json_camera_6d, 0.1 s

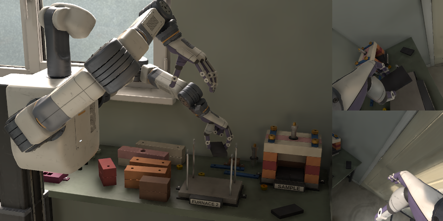R 75 -72 1409, -1 95 30, 97 8 -25, 96, tips 15 -12 123, 21 106 124, 4 106 125, -13 107 122, -28 104 102. L 192 132 1862, 0 95 30, -100 2 -8, 47, tips 15 -16 124, 24 -77 125, 6 -77 125, -10 -43 56, -22 -42 51. Base. Camera 896, 0 -95 -30
{"right": {"position": [0.075, -0.072, 1.409], "rotation": [0.261, -0.289, 0.921, 0.965, 0.084, -0.247], "gripper": 0.096, "thumb": [0.015, -0.012, 0.123], "index": [0.021, 0.106, 0.124], "middle": [0.004, 0.106, 0.125], "ring": [-0.013, 0.107, 0.122], "little": [-0.028, 0.104, 0.102]}, "left": {"position": [0.192, 0.132, 1.862], "rotation": [0.080, 0.304, -0.949, -0.997, 0.021, -0.077], "gripper": 0.047, "thumb": [0.015, -0.016, 0.124], "index": [0.024, -0.077, 0.125], "middle": [0.006, -0.077, 0.125], "ring": [-0.010, -0.043, 0.056], "little": [-0.022, -0.042, 0.051]}, "base": [0.000, 0.000, 0.000]}

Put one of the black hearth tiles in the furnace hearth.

{"right": {"position": [0.075, -0.072, 1.409], "rotation": [0.261, -0.288, 0.921, 0.965, 0.083, -0.247], "gripper": 0.096, "thumb": [0.015, -0.012, 0.123], "index": [0.021, 0.106, 0.124], "middle": [0.004, 0.106, 0.125], "ring": [-0.013, 0.107, 0.122], "little": [-0.028, 0.104, 0.102]}, "left": {"position": [0.170, 0.176, 1.888], "rotation": [-0.086, 0.303, -0.949, -0.996, -0.028, 0.081], "gripper": 0.032, "thumb": [0.019, -0.057, 0.111], "index": [0.022, -0.056, 0.121], "middle": [0.006, -0.057, 0.119], "ring": [-0.010, -0.043, 0.056], "little": [-0.022, -0.042, 0.051]}, "base": [0.000, 0.000, 0.000]}
